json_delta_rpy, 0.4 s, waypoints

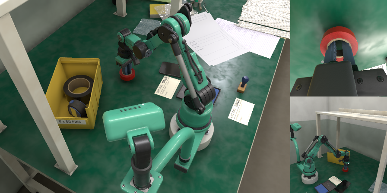R 326 -125 32, 0 0 -100, -22 -97 0, 12. Camera -95 508 766, 31 -57 -76, -88 -48 0

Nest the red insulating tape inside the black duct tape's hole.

{"arm": {"position": {"x": 13.2, "y": 26.2, "z": 80.4}, "rotation": {"roll": 0.0, "pitch": 0.0, "yaw": -1.8}, "grip": 0.18}}
